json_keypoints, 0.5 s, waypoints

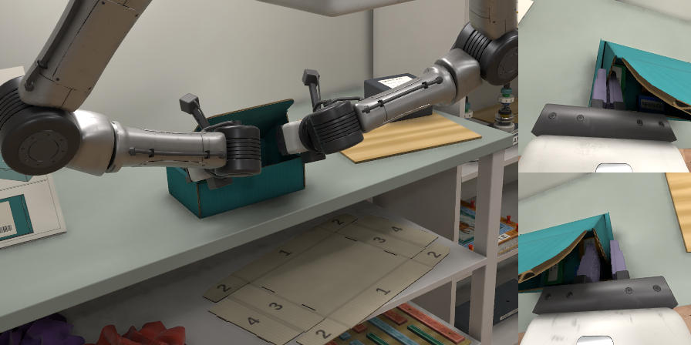R 343 -93 93, 91 -9 -41, -11 -99 -4, 20. L 359 97 93, 91 -6 -42, -5 -100 4, 2. Base. Camera -766 697 603, 77 -50 -39, -56 -83 -5
{"right": {"points": [233.7, -82.0, 142.0, 345.0, -72.8, 93.8, 340.5, -112.5, 92.3]}, "left": {"points": [249.9, 103.8, 142.7, 358.3, 85.6, 93.3, 359.4, 107.5, 92.5]}, "base": [0.0, 0.0, 0.000]}

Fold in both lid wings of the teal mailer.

{"right": {"points": [197.9, -93.9, 157.9, 309.1, -84.6, 109.4, 304.6, -124.3, 107.9]}, "left": {"points": [250.2, 103.4, 142.5, 358.9, 86.4, 93.4, 359.8, 106.4, 92.6]}, "base": [0.0, 0.1, 0.000]}
